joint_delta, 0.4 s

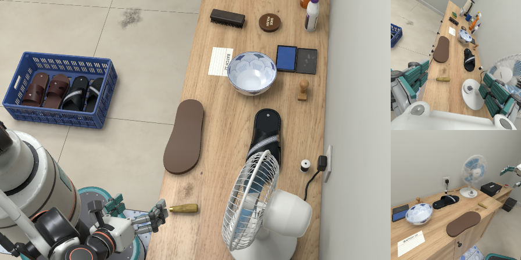R joints 82 24 146 57 105 57, 287 -386 1076, 77 37 -53, 58 -74 33, 120. Torso joints 141. Camera 231 -857 2192, 22 44 -87, 81 -58 -8

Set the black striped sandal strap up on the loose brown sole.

R500496494500501500500 T489
